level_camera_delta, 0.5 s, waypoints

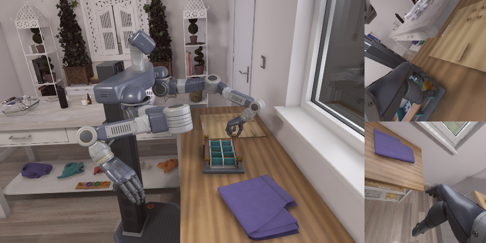R -217 553 685, 0 100 0, 90 0 -43, 96, tips 15 -12 123, 21 106 124, 4 106 125, -13 107 122, -28 104 102. L 269 662 1295, -5 100 1, 87 5 -49, 18, tips 16 -30 124, 23 -64 125, 6 -62 125, -10 -41 57, -22 -41 52. Base. Camera 755, -2 40 92, 100 5 0

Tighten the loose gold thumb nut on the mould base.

R500500501 L500499503501495499487t500496499i500502499m500501499r500500500l500500500 B500500500
